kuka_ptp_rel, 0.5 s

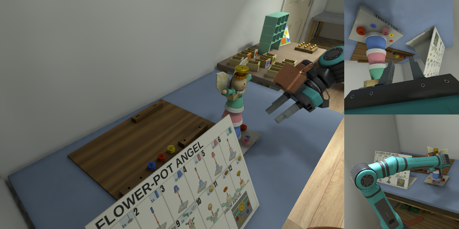R joints 24 -18 126 49 75 -100, 499 -19 183, 36 64 -68, -87 49 0, 38. Base. Camera 309 607 586, 59 -56 -58, -68 -73 1

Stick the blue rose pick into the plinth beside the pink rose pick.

PTP_REL {A1 -18.98, A2 -0.78, A3 -10.06, A4 -17.90, A5 -0.70, A6 23.32}
